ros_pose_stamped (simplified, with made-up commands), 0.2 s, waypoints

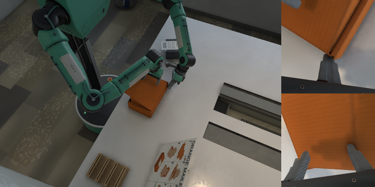R 513 -57 133, -7 0 -100, -100 -1 7, 76. L 610 0 50, -23 -46 -86, -34 86 -38, 0. Base. Camera 843 -704 1218, -27 43 -86, 87 49 -3
right_pose: {position: {x: 0.5129, y: -0.0574, z: 0.1333}, orientation: {x: 0.709, y: -0.705, z: -0.025, w: 0.024}}
right_gripper: {position: 0.0757}
left_pose: {position: {x: 0.6099, y: 0.0002, z: 0.0496}, orientation: {x: 0.142, y: -0.953, z: 0.220, w: 0.153}}
left_gripper: {position: 0.0000}
base: {forward: 0.0000, left: 0.0000, turn_left: 0.000}

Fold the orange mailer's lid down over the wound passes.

right_pose: {position: {x: 0.5052, y: -0.0582, z: 0.1149}, orientation: {x: 0.708, y: -0.705, z: 0.031, w: -0.032}}
right_gripper: {position: 0.0756}
left_pose: {position: {x: 0.6103, y: 0.0005, z: 0.0502}, orientation: {x: 0.142, y: -0.954, z: 0.217, w: 0.150}}
base: {forward: -0.0001, left: -0.0001, turn_left: 0.001}
